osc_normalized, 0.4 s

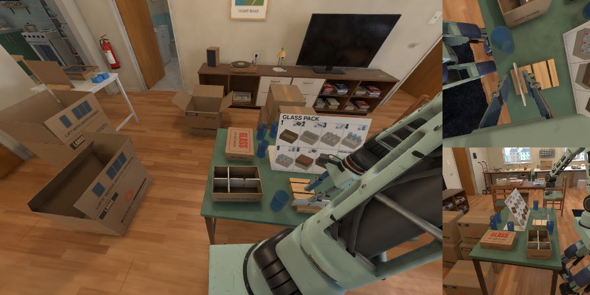R 266 -229 130, 3 24 -97, 99 -13 0, 35. Base. Camera 1 133 667, 70 -2 -72, -3 -100 0

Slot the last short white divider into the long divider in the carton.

[0.000, -0.018, -0.234, 0.003, 0.001, 0.002, 0.71, 0.000, 0.000, 0.000]
